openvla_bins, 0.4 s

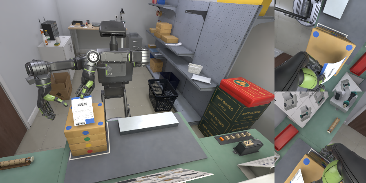R -396 99 685, 64 66 39, -73 68 5, 80, tips 15 -1 125, 21 94 125, 4 94 125, -13 95 121, -27 96 107. L -290 31 721, -35 85 -39, 5 -40 -91, 0, tips 15 -40 124, 21 -54 126, 4 -53 125, -13 -49 121, -28 -50 109. Base. Camera 1612, 6 -82 -57

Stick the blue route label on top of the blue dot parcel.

161 131 132 142 127 131 211 128 128 128 128 128 128 128 128 128 128 128 128 128 128 128 125 139 157 133 128 130 0 128 128 128 128 128 128 128 128 128 128 128 128 128 128 128 128 128 128
